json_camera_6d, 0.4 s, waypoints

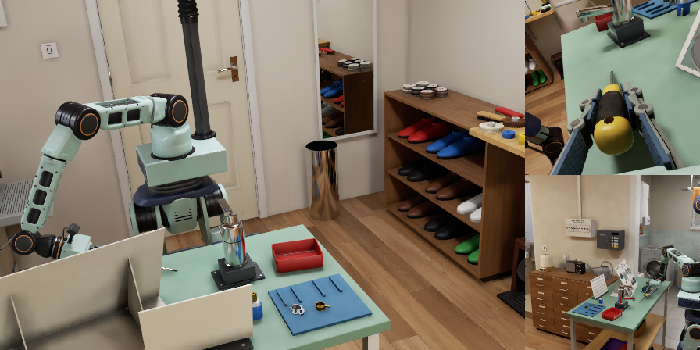R -365 244 1607, 95 24 18, 8 38 -92, 29. Base. Camera 838, -8 -92 -37
{"arm": {"position": [-0.365, 0.244, 1.607], "rotation": [0.287, -0.895, -0.340, 0.084, 0.377, -0.922], "gripper": 0.029}, "base": [0.000, 0.000, 0.000]}

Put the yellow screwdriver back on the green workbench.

{"arm": {"position": [-0.368, 0.263, 1.615], "rotation": [0.291, -0.896, -0.336, 0.085, 0.374, -0.923], "gripper": 0.027}, "base": [0.000, 0.000, 0.000]}
